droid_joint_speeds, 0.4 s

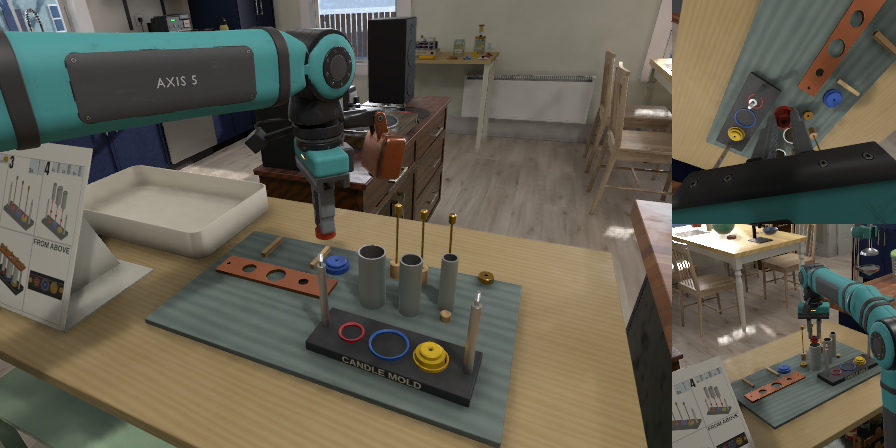R joints 26 3 90 0 86 25, 633 -274 194, 1 1 -100, 78 63 1, 19. Camera 120 -495 489, 82 32 -48, 34 -94 -5

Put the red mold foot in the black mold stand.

[0.19, -0.05, 0.26, 0.00, -0.21, 0.16, 0.91]
